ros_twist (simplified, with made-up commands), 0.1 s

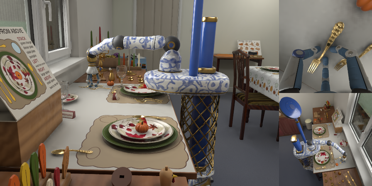R 620 -286 17, 0 0 -100, -41 91 0, 30, tips 0 -23 147, 20 12 146, -20 12 147. Base. Camera 273 1621 457, -1 -97 -25, -100 0 2

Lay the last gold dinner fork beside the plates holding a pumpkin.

twist: {linear: {x: 0.001, y: 0.001, z: -0.004}, angular: {x: 0.00, y: 0.00, z: 0.00}}
gripper: {position: 0.031}
thumb: {thumb_x: 0.000, thumb_y: 0.000, thumb_z: 0.000}
index: {index_x: 0.000, index_y: 0.000, index_z: 0.000}
middle: {middle_x: 0.000, middle_y: 0.000, middle_z: 0.000}
cmd_vel: {linear: {x: 0.000, y: 0.000}, angular: {z: 0.00}}
